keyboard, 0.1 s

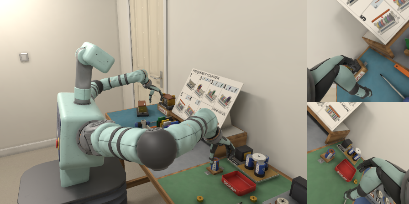R 237 496 755, 0 100 0, 91 0 42, 66, tips 12 0 104, 17 79 105, 3 78 105. L 5 509 1479, 0 100 0, -91 0 -40, 66, tips 13 0 104, 18 -78 105, 3 -79 106. Base. Camera 658, -1 33 94, 100 2 0

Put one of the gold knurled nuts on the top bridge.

R> x1 B -2 -16 0.0
